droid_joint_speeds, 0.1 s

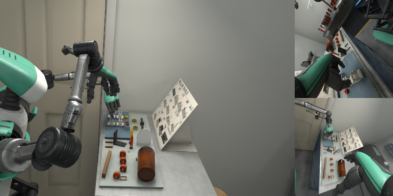R joints 134 45 -63 100 -69 97 -157, 405 -100 1235, 0 -1 -100, 71 71 -1, 96, tips 15 -12 123, 21 106 124, 4 106 125, -13 107 122, -28 104 102. L joints 115 73 -93 86 129 -79 -91, 539 343 960, 30 -4 -95, 11 99 0, 26, tips 15 -18 124, 15 -75 125, 7 -43 74, -10 -40 65, -21 -39 59. Torso joints 169. Base. Camera 260 -1162 1648, 28 89 -35, 96 -26 10

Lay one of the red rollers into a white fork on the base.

[-0.03, 0.01, -0.01, 0.03, -0.01, -0.02, 0.00, 0.00, 0.000, 0.000, 0.000, 0.000, 0.000, 0.000, 0.000, 0.000, 0.000, 0.000, 0.000, 0.000, 0.000, 0.000, 0.000, 0.38, 0.00, -0.32, 0.50, -0.22, 0.56, 1.17, 0.73, 0.000, 0.000, 0.000, 0.000, 0.000, 0.000, 0.000, 0.000, 0.000, 0.000, 0.000, 0.000, 0.000, 0.000, 0.000, 0.009, 0.000, 0.000, 0.00]
